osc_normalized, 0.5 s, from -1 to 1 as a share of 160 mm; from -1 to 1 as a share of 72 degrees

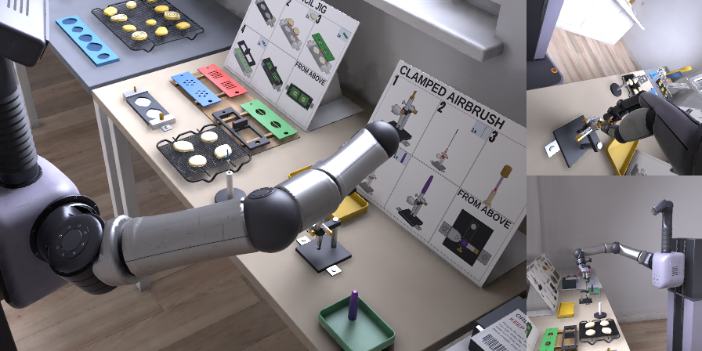R 515 -221 141, 0 0 -100, -15 99 0, 4, tips 13 31 104, 20 46 105, 5 48 106, -9 36 47. Base. Camera -240 -892 972, 53 59 -61, 74 -68 -1

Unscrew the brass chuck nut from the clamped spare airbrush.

[-0.006, 0.001, -0.001, -0.001, -0.001, -0.662, 0.61, 0.000, -0.029, 0.000, 0.001, 0.052, 0.002, -0.002, 0.028, 0.000, 0.007, -0.014, 0.036, 0.000, 0.000, 0.000]
